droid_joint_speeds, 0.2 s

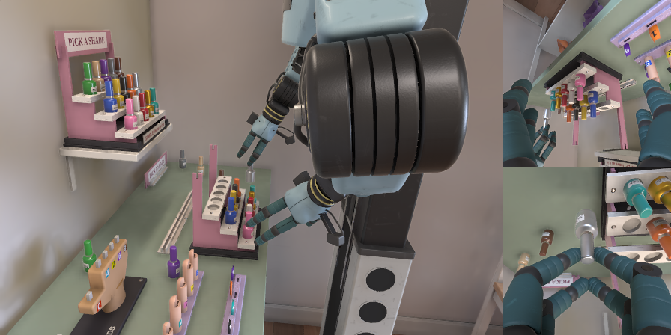R joints -34 71 -49 133 -27 -57 5, 198 -257 162, 47 -2 -88, 5 100 0, 8, tips 19 -12 130, 19 13 131, -19 7 128, -19 -4 128. L joints -2 56 -102 122 -54 -48 -15, 93 76 153, 42 -49 -77, 76 65 0, 112, tips 19 66 131, 19 -66 131, -19 -66 131, -19 66 131. Torso joints 932. Base. Camera 127 686 511, 5 -93 -37, -100 -8 6

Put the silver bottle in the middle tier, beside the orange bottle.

[0.15, -1.07, 0.08, -0.08, 0.11, -1.06, 0.22, 1.00, 0.000, -0.005, 0.006, 0.000, 0.000, 0.000, 0.000, 0.002, 0.006, 0.000, -0.006, 0.007, 0.00, 0.00, 0.00, 0.00, 0.00, 0.00, 0.00, 0.00, 0.000, 0.000, 0.000, 0.000, 0.000, 0.000, 0.000, 0.000, 0.000, 0.000, 0.000, 0.000, 0.000, 0.000, 0.000, 0.00]
